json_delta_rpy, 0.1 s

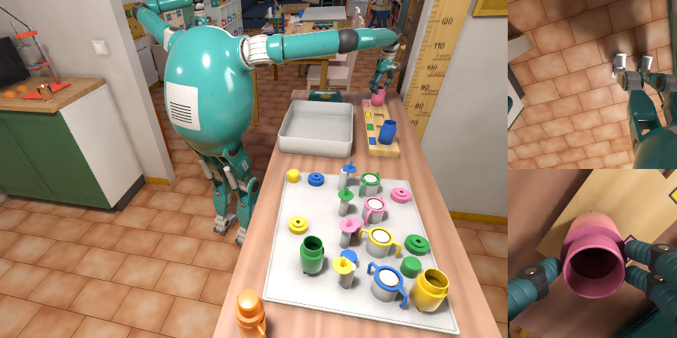R 478 -630 933, 0 1 -100, -88 47 1, 49, tips 0 -33 144, 12 33 146, -12 33 146. L 329 330 1098, 0 -1 -100, 0 -100 1, 126, tips 0 75 145, 12 -74 147, -12 -74 147. Base. Camera -921 -851 1475, 64 47 -61, 55 -84 -6

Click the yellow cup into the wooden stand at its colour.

{"right": {"position": {"x": 0.1, "y": 0.0, "z": 0.4}, "grip": 0.44, "thumb": {"thumb_x": 0.0, "thumb_y": -1.6, "thumb_z": 1.0}, "middle": {"middle_x": 0.0, "middle_y": 1.0, "middle_z": 0.0}}}
